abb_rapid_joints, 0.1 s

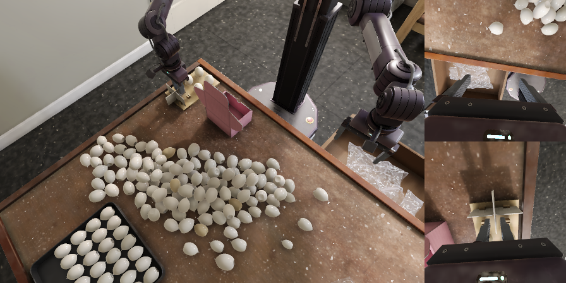R joints 41 23 -54 49 -64 -38 97, 519 -205 817, 0 0 -100, -8 -100 0, 22. L joints 1 -1 37 97 -12 -97 -25, 387 435 916, 0 0 -100, 0 -100 0, 110. Torso joints 902. Base. Camera 879 381 1590, -31 -37 -88, -67 74 -7
T_ROB_R: MoveAbsJ [41.1,22.8,-54.4,49.2,-63.7,-38.1,97.2], vmax, fine, tool0;
T_ROB_R: g_MoveTo 22.0;
T_ROB_L: MoveAbsJ [0.7,-1.4,37.2,97.3,-11.9,-97.1,-25.4], vmax, fine, tool0;
T_ROB_L: g_MoveTo 110.0;
Set_torso [901.9];
Set_base [0.0,0.0,0.0];

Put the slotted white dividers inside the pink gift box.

T_ROB_R: MoveAbsJ [42.4,25.0,-54.7,53.8,-68.5,-38.0,96.6], vmax, fine, tool0;
T_ROB_L: MoveAbsJ [0.7,-1.4,37.2,97.2,-11.9,-97.0,-25.4], vmax, fine, tool0;
